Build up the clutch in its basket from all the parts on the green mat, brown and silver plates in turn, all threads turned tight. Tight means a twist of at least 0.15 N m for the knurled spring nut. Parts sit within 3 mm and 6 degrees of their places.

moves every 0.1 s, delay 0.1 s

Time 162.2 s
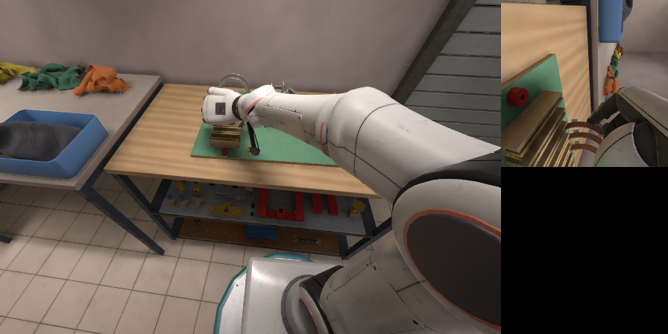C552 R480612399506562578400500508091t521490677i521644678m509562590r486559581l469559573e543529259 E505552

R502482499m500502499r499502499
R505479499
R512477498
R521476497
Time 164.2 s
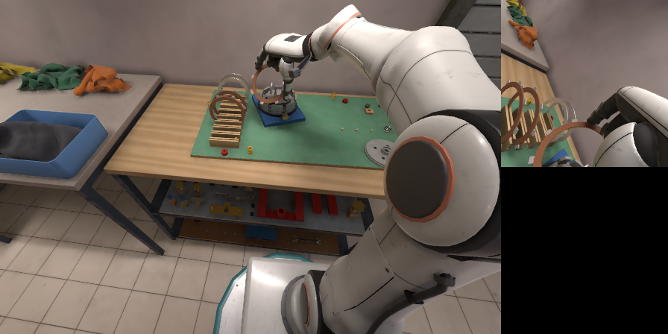C552 R521588417488593534441465573092t521490677i521644678m509564589r485560580l469559572e545530269 E505552

R514506522486518519500
R514509522486518519500
R514510522486518519500
R514510521487518518500
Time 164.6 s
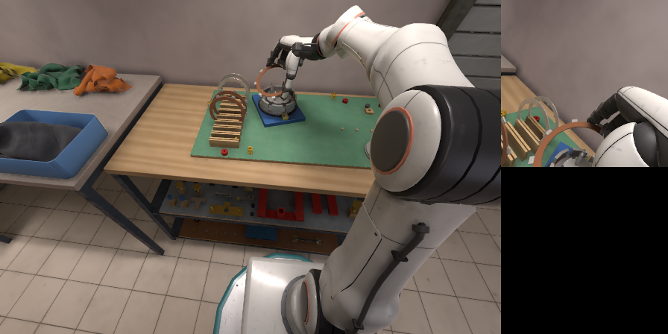C552 R527592428464592517478474594092t521490677i521644678m509564589r485560580l469559572e548533284 E505552

R514511521487517518500
R514511520487517518500
R512513517489515515500
R509513512491512512500
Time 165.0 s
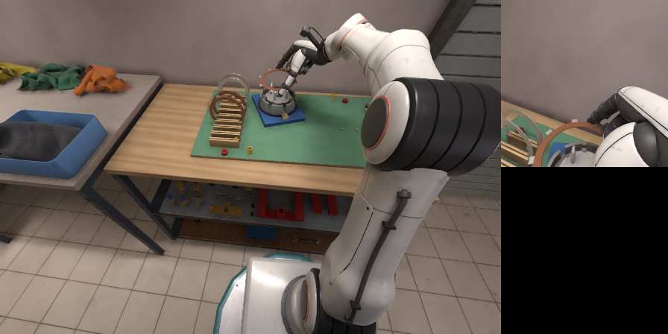C552 R528593439446584511504490599092t521490677i521644678m509564589r485560580l469559572e547533297 E505552

R506513508494508508500
R503512504497505504500
R501509501
R500506499
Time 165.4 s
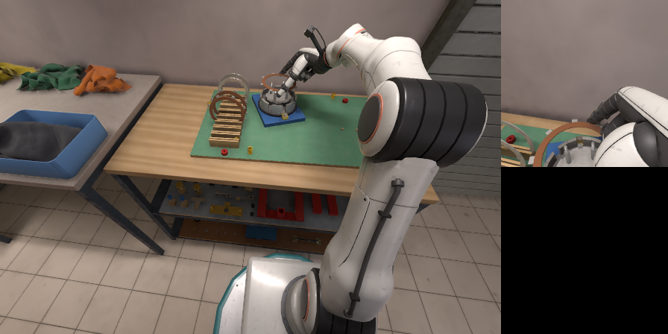C552 R529599443438578510515500599092t521490677i521644678m509564589r485560580l469559572e549536302 E505552

R500502499
hold
hold
R501500499
R502501499501500499500
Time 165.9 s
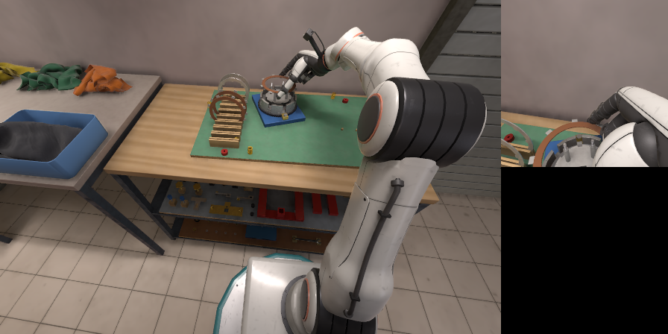C552 R530600443439578510515499599092t521490677i521644678m509564589r485560580l469559572e549536302 E505552

R503503499
R503505498501500499500
R502509498
R501511499500500499500
